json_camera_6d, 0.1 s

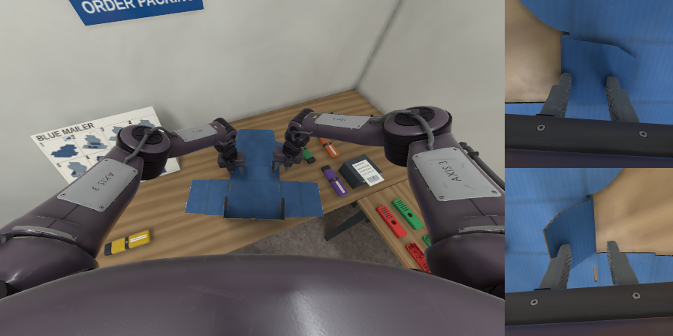R 128 -1 822, -16 53 83, 99 10 12, 40. L -74 18 863, 14 54 83, 99 -5 -14, 39. Base. Head 0 57. Camera 757, 0 -54 -84
{"right": {"position": [0.128, -0.001, 0.822], "rotation": [0.021, -0.843, 0.537, 0.988, 0.101, 0.120], "gripper": 0.040}, "left": {"position": [-0.074, 0.018, 0.863], "rotation": [0.031, -0.841, 0.541, 0.989, -0.051, -0.136], "gripper": 0.039}, "base": [0.000, 0.000, 0.000], "head": [0.001, 1.002]}

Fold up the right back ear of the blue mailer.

{"right": {"position": [0.107, 0.009, 0.840], "rotation": [0.021, -0.842, 0.538, 0.988, 0.100, 0.119], "gripper": 0.040}, "left": {"position": [-0.074, 0.022, 0.869], "rotation": [0.034, -0.841, 0.540, 0.989, -0.052, -0.142], "gripper": 0.040}, "base": [0.000, 0.000, 0.000], "head": [0.001, 1.002]}
